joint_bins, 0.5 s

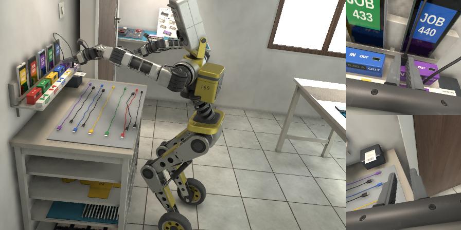R joints 102 76 -102 126 -144 46 67, 528 -280 218, 90 11 -42, 12 -99 0, 26. L joints 101 6 -115 54 -136 60 91, 742 115 213, 87 30 -40, 32 -95 0, 11. Torso joints 297. Base. Camera -329 1518 792, 25 -86 -45, -93 -33 13

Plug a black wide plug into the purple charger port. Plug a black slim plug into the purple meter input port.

128 128 128 128 129 128 128 60 128 128 129 128 128 128 127 1 128 128 128 128
